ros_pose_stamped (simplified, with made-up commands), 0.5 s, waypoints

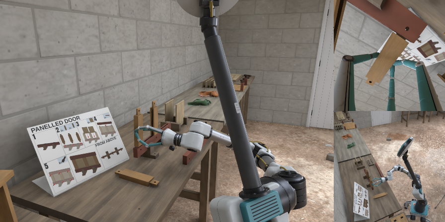R 789 87 994, 80 60 3, -60 80 -1, 35, tips 0 -38 198, 1 16 194, -8 15 195. Base. Camera -296 533 1439, 84 -47 -28, -49 -87 0
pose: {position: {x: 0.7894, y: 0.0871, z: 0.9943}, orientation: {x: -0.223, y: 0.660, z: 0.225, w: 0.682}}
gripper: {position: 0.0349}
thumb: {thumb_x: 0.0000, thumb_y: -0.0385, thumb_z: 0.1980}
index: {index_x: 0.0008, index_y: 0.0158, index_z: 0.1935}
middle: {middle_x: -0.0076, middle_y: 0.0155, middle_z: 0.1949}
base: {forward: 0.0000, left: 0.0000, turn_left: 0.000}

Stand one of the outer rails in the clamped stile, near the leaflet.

pose: {position: {x: 0.7902, y: 0.0891, z: 0.9728}, orientation: {x: -0.221, y: 0.667, z: 0.227, w: 0.674}}
gripper: {position: 0.0198}
thumb: {thumb_x: 0.0000, thumb_y: 0.0075, thumb_z: 0.1841}
index: {index_x: -0.0179, index_y: -0.0103, index_z: 0.1790}
middle: {middle_x: 0.0187, middle_y: -0.0101, middle_z: 0.1785}
base: {forward: 0.0001, left: -0.0007, turn_left: 0.000}
